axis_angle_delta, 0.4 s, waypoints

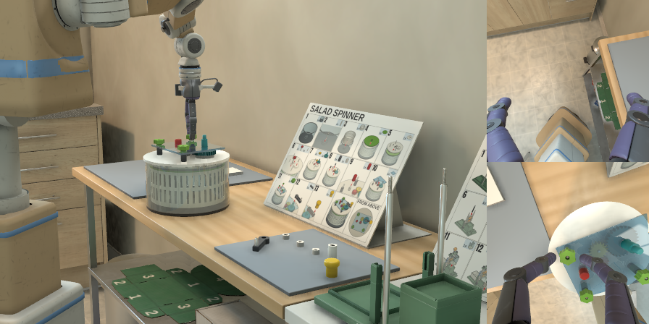R 506 -227 184, 0 0 -100, -84 -54 0, 37, tips 0 -27 146, 0 26 146. L 419 273 251, 34 30 -89, 67 -74 0, 126, tips 0 95 133, 0 -94 134. Base. Camera -1197 -1069 500, 91 37 -21, 37 -93 -1

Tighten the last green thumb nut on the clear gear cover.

right position: -0.1 0.0 -0.1; rotation: 0.00 0.01 1.00 2.9; gripper: 3.1; thumb: 0.0 0.4 0.0; index: 0.0 -0.5 0.0
left index: 0.0 -0.1 -0.1
base: 0.0 0.0 0.0
